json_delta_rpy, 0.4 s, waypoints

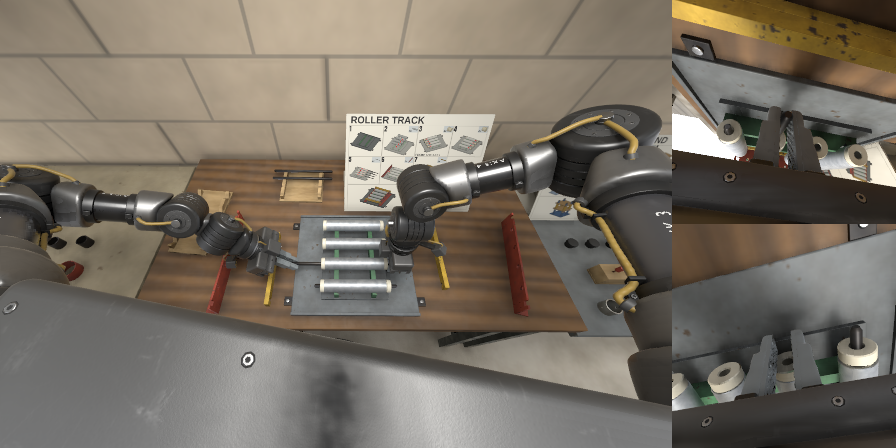R 403 -90 48, 0 0 -100, -99 -17 0, 16. L 355 176 54, 11 -64 -76, 99 17 0, 9. Base. Head 10 57. Camera 119 13 662, 53 10 -84, 18 -98 0

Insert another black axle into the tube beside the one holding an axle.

{"right": {"position": {"x": 0.0, "y": -0.1, "z": 0.3}}, "left": {"position": {"x": 6.1, "y": -32.9, "z": 1.1}, "rotation": {"roll": -0.3, "pitch": 0.0, "yaw": -0.2}, "grip": 0.00}}
